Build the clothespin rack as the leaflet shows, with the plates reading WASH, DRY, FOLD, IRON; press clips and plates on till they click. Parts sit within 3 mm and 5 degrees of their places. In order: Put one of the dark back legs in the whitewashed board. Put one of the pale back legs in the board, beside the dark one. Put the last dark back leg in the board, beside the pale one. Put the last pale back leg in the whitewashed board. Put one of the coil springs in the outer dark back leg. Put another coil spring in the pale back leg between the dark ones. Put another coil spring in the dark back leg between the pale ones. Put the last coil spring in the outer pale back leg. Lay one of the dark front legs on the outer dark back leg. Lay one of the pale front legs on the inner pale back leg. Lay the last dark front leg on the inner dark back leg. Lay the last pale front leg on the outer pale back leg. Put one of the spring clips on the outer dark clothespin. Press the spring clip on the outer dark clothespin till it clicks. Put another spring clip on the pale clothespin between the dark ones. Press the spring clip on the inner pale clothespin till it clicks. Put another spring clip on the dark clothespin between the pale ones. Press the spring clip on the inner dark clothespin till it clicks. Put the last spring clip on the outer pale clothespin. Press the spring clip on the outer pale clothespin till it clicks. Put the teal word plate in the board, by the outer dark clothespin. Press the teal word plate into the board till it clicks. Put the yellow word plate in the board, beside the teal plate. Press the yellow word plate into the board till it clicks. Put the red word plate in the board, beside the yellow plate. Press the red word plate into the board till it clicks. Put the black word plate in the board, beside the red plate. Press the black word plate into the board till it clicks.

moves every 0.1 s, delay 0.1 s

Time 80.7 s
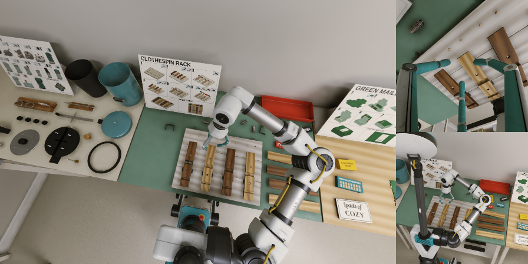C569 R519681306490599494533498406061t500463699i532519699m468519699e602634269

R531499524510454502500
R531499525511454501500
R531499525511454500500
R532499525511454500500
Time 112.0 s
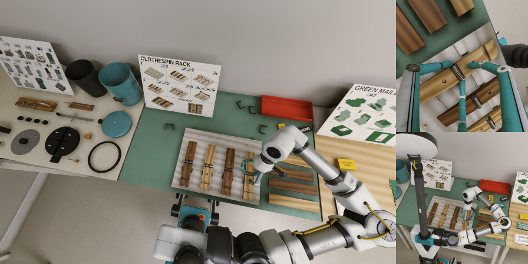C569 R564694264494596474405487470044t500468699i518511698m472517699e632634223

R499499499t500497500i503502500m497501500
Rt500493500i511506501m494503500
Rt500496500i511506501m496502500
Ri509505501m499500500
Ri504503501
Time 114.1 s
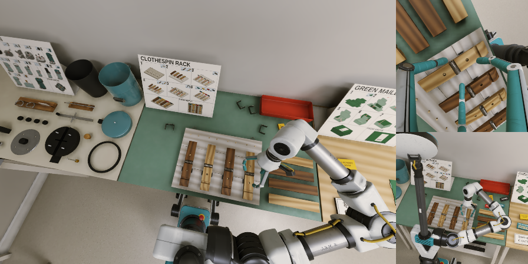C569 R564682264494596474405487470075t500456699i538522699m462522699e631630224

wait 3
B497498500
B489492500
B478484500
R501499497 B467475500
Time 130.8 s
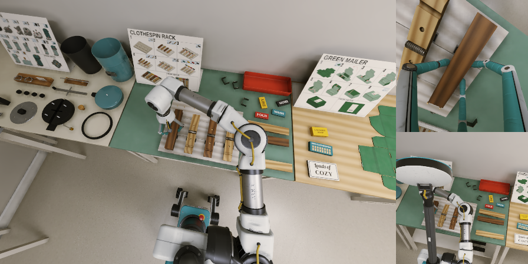C569 R463692328501600499402501520053t500462700i525517699m475517699e542618287

R499499499t500498500i502501500m497501500
Rt500496500i505502500m495502500
Rt500491500i512506500m488506500
Rt500493500i512505500m489505500
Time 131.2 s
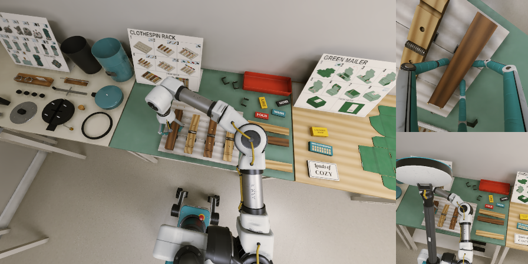C569 R463692328501600499402501520059t500459700i528518699m472518699e542618287

Rt500497500i509503501
Rt500501500
hold
Rt500501500
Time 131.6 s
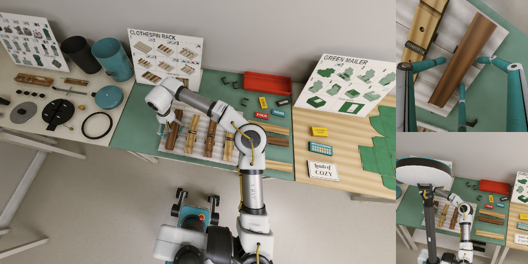C569 R463692328501600499402501520080t500453700i540523700m461523699e542618287

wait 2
Rt500504500i496498500m504498501
Rt500505500m504497501
Rt500505500i495498500m504497500
Rt500505500i495497500m504497500
Rt500505500i495497500m505497500
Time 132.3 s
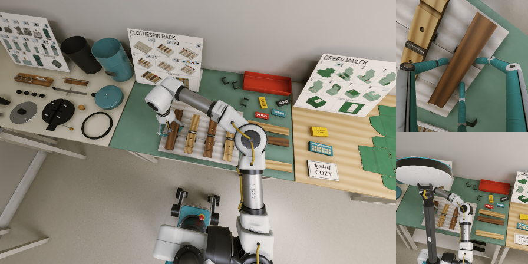C569 R463692328501600499402501520069t500459700i536521700m465520700e542618287

Rt500505500i495497500
Rt500505500i495497500m505497500
Rt500500499i495497500m505497500
Ri495497500m500499500
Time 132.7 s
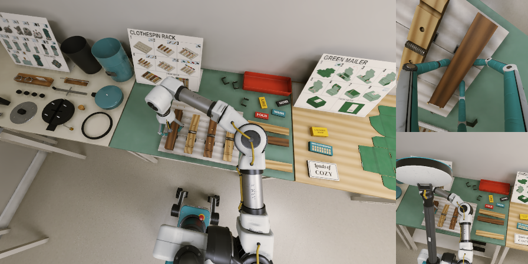C569 R463692328501600499402501520060t500463700i531518700m469518700e542618287

Ri495496500
Rt500500501i495496499
Ri495496499
Rt500504500m506497499
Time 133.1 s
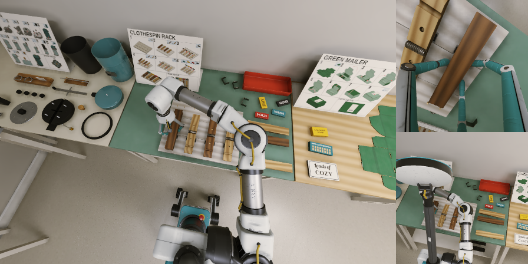C569 R463692328501600499402501520057t500460700i525515700m470517700e542618287

Rt500509498i493495498m511494497
Rt500510498
Rt500511498i493493498m506494499
Rt500509499i494491498m502494500
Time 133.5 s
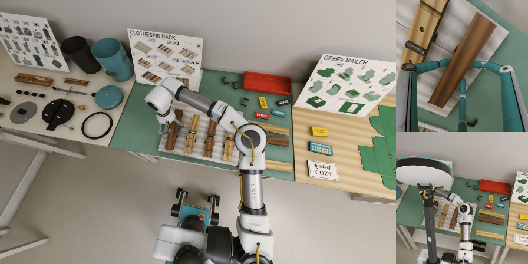C569 R463692328501600499402501520049t500462699i522516699m477516698e542618287

Ri495491498
Ri496491498m501493499
hold
Ri497491498
R499495499
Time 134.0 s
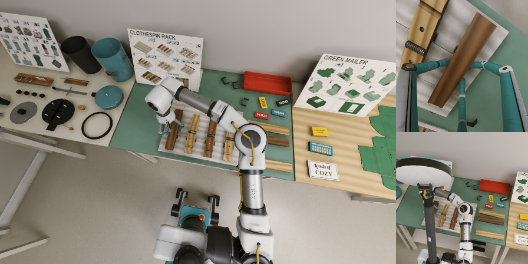C569 R463692328501600499402501520049t500461700i521514699m476514699e542618287

R499491499t500510498i498491498m501494499
R499490499
hold
Ri492494498m507496498
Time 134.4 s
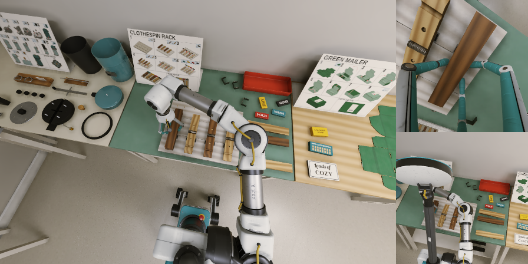C569 R463690328501600499402501520049t500461699i521514699m476514699e542617287

hold
hold
Ri497493498m502494499
hold
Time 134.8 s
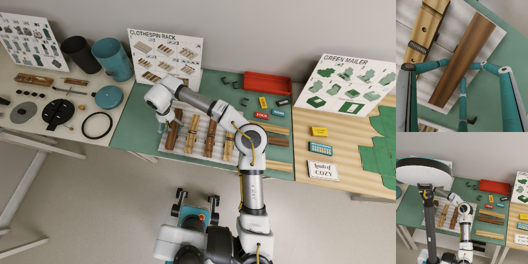C569 R463690328501600499402501520045t500461699i518514698m480515698e542617286

R498499499500501500500
R497500499t500509499i498492499m501493500
R497502499
R498504499
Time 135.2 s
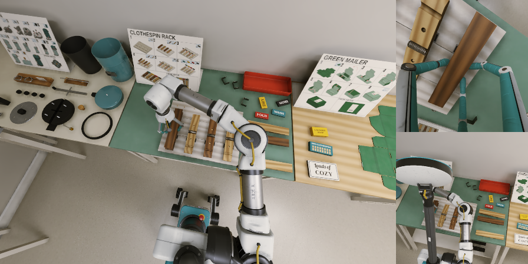C569 R463690328500600499402501521045t500461699i518514698m479514698e542617286

R499506500
R500506499i500492499m501494499
R500506499
R499505499
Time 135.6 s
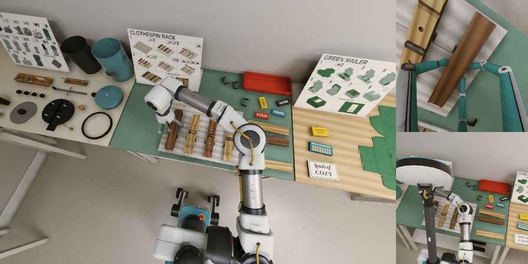C569 R463692328500600499402501521046t500460700i518513698m479514699e541618287

Rm499494499
hold
R499499499
hold
hold
